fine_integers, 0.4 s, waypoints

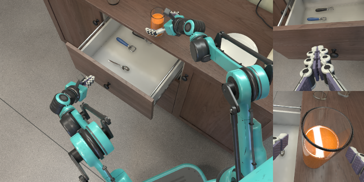R 816 -194 324, 75 27 -61, 34 -94 0, 116. L 714 182 226, 54 -58 -62, -73 -68 0, 0. Camera 53 202 1465, 38 -14 -91, -39 -92 -2
81580,-19436,32379,-26457,-4632,-13093,11600,71381,18171,22618,23341,-10208,11397,0

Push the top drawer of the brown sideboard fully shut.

82004,-19298,31990,-26443,-4632,-13120,6487,74090,15517,19179,23364,-10315,11204,4
